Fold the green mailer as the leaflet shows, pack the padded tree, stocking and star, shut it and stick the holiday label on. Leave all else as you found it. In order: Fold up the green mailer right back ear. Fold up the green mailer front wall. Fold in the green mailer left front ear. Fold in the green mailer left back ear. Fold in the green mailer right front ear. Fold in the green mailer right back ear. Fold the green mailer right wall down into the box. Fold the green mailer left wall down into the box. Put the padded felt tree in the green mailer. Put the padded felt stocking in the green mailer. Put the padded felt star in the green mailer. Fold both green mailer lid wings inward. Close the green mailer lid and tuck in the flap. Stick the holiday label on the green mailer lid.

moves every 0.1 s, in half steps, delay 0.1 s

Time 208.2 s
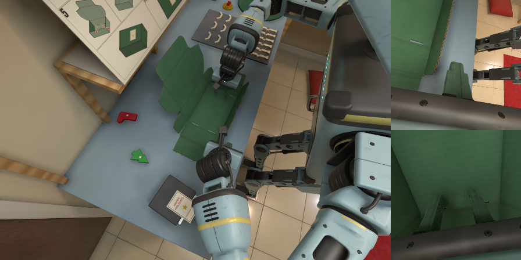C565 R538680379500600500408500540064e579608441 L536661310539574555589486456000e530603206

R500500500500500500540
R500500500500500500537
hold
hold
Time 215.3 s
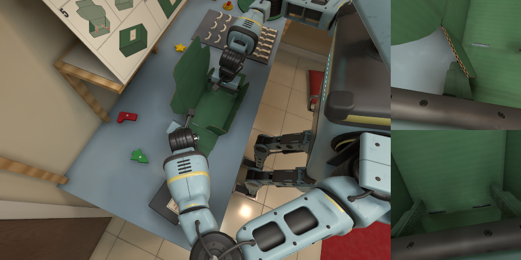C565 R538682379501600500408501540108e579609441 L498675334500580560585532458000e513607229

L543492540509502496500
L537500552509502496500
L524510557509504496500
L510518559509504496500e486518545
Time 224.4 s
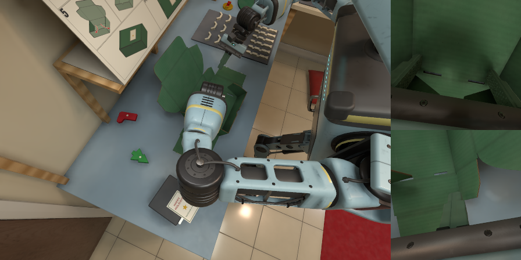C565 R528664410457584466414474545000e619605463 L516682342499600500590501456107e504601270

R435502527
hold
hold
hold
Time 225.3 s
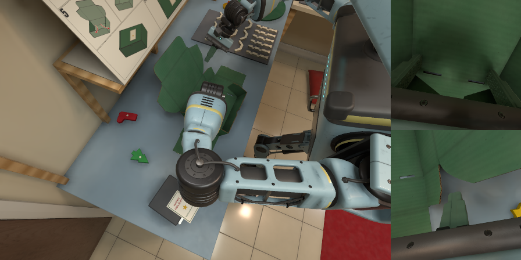C565 R520665413455584469415471543000e614605461 L516682342499600500590501456107e504601270

hold
hold
R479520507500502500500 L502536499
R462536512
R455544512
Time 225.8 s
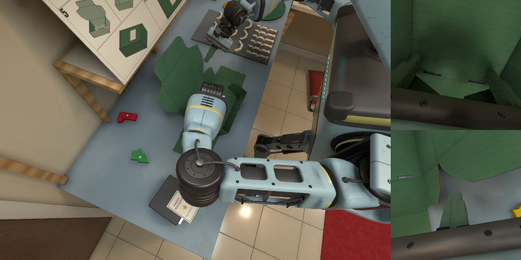C565 R517668415455584469415471544000e611607460 L516682342499600500590501456107e504601270

R461542510
R481546497
R506546482
R534532473
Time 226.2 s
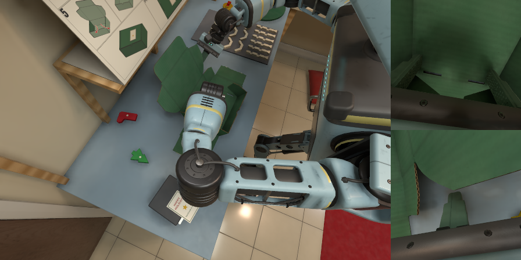C565 R513676414455584469415471544000e606612458 L516682342499600500590501456107e504601270

R556512468
R567502468e544492516
R564500467498500501500e540492513
R553494465496500502500
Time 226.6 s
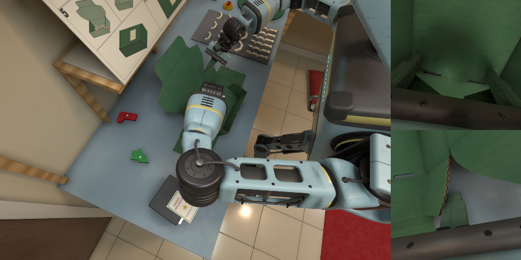C565 R527678406454583469416470544000e615611461 L516682342499600500590501456107e504601270

R538486460494498502500
R521482452493496505500
R506486443492496506500
R492492440491496504500
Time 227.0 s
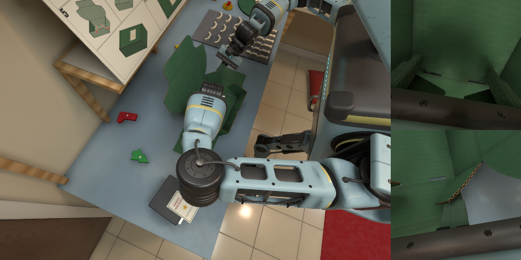C565 R533675396452580464416469544000e617612461 L516682342499600500590501456107e504601270

R480498441489496505500
R468510449489496505500e463520483
R459520459490496506500e459520480
R455524471490496506500
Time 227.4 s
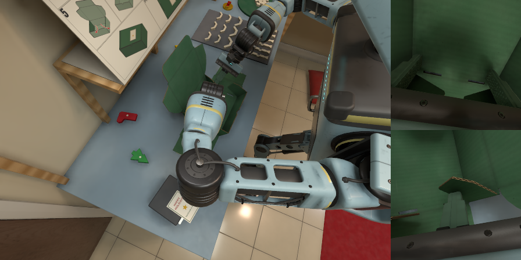C565 R527676384450575457416469544000e610617458 L516682342499600500590501456107e504601270

R460524482489498505500
R474516494
R493506503
R521500524503500501500
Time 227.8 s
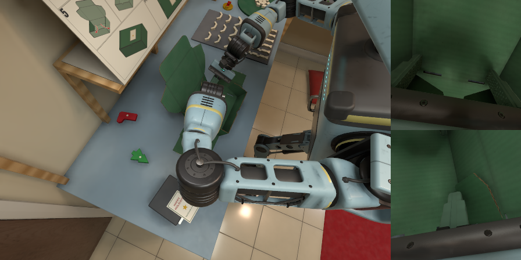C565 R522679382449572453416469545000e606619455 L516682342499600500590501456107e504601270

R546498543505500502500
R559498553506502504500
R561498552506502504500
R558498551508500503500
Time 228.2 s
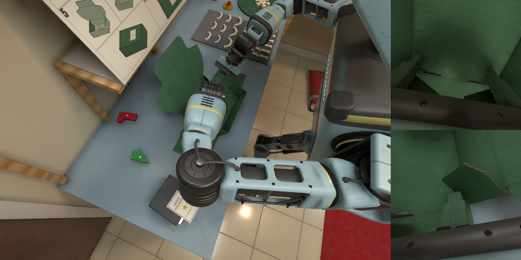C565 R532678390446572456417465544000e621616461 L516682342499600500590501456107e504601270

R556498550509500501500
R545500546511502489500e542468513
R533500543514504477500e512468508
R524498537515506470500
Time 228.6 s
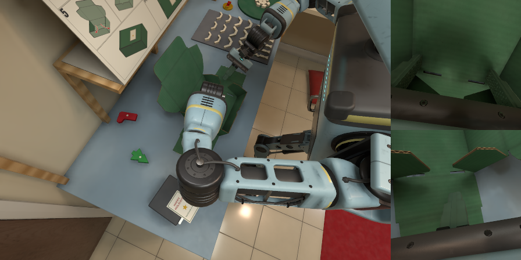C565 R544677400449577462416465542000e631610464 L516682342499600500590501456107e504601270

R526498537517506469500
R526500537518504471500
R524500537518506471500
R524498537518506471500
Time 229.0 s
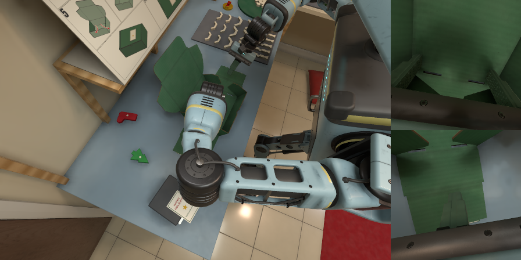C565 R550676408466591475412479542000e629606464 L516682342499600500590501456107e504601270

R524498537518506471500
R524502537519506473500
R524508537519506473500
R520514537519506473500
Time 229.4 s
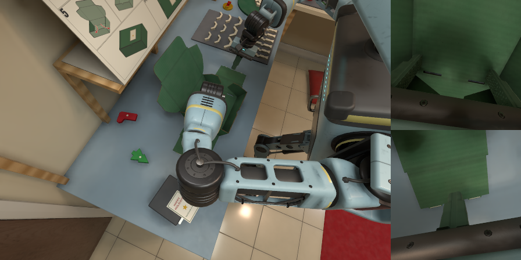C565 R556676416485598489411491544000e625604464 L516682342499600500590501456107e504601270

R517516534517506473500
R507512523513504484500
hold
hold
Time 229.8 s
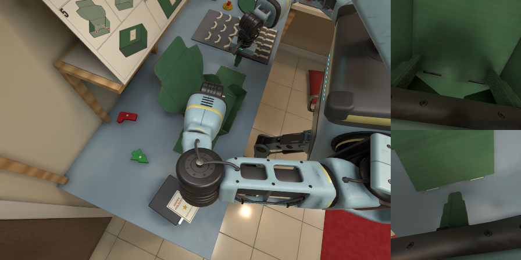C565 R560678422500600501412499547000e621605463 L516682342499600500590501456107e504601270

hold
R497514499e496498500 L502534499
R497524499 L502530499
R496526502
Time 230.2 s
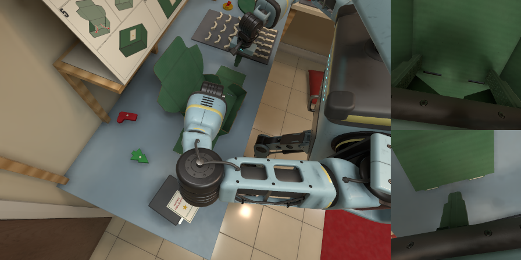C565 R560680421500600501412499547000e620605463 L516682342499600500590501456107e504601270

R498522501
R498518501
R496514502
R496512502499500498500
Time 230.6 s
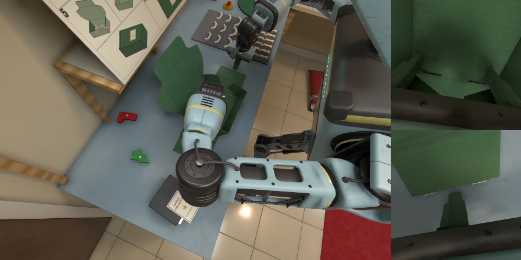C565 R560683421499600501412499547000e620606463 L516682342499600500590501456107e504601270

hold
hold
R492510492
R489508483
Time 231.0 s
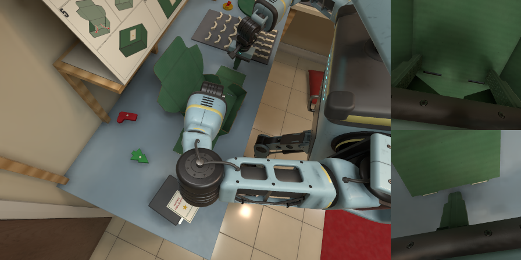C565 R560683421500600500412500547000e619606463 L516682342499600500590501456107e504601270

R484508477
R486506478
R489506485
hold
